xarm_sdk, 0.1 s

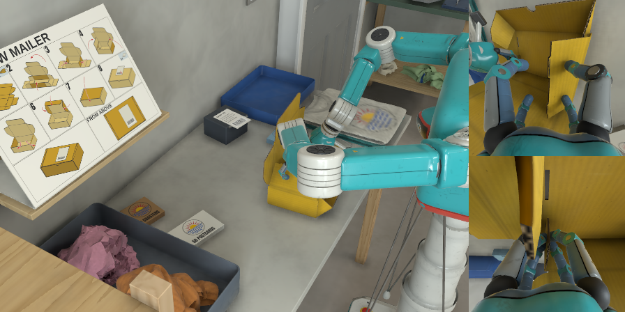R 469 -90 840, 39 2 -92, 64 71 29, 0, tips 0 -5 123, 9 0 122, 0 7 122, -8 0 122. L 439 106 938, -2 -49 -87, -72 61 -33, 75, tips 0 44 123, 44 0 123, 0 -45 123, -46 0 123. Base. Camera 115 1286 1868, 34 -73 -59, -91 -42 1
right.set_servo_cartesian([469.4, -90.4, 840.2, 162.5, 15.5, 133.5])
right.set_gripper_position(0)
right.move_thumb(0.0, -5.5, 122.8)
right.move_index(8.7, 0.0, 122.1)
right.move_middle(0.0, 7.1, 122.4)
right.move_ring(-8.0, 0.0, 122.1)
left.set_servo_cartesian([439.3, 106.0, 938.4, -159.4, -21.2, -137.8])
left.set_gripper_position(504)
left.move_thumb(0.0, 43.6, 122.6)
left.move_index(44.5, 0.0, 123.1)
left.move_middle(0.0, -44.6, 123.1)
left.move_ring(-46.3, 0.0, 123.3)
base.move(0.0, 0.0, 0.0)

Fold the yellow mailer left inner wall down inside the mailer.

right.set_servo_cartesian([469.1, -91.9, 828.0, 163.4, 15.0, 134.0])
right.move_thumb(0.0, 17.3, 105.0)
right.move_index(-21.1, 0.0, 97.2)
right.move_middle(0.0, -23.9, 95.5)
right.move_ring(22.8, -1.0, 97.0)
left.set_servo_cartesian([440.6, 85.7, 932.9, -161.1, -19.7, -137.2])
left.set_gripper_position(509)
left.move_thumb(0.0, 44.6, 123.6)
left.move_index(44.7, 0.0, 122.7)
left.move_ring(-44.7, 0.0, 123.4)
base.move(0.1, 0.0, 0.0)
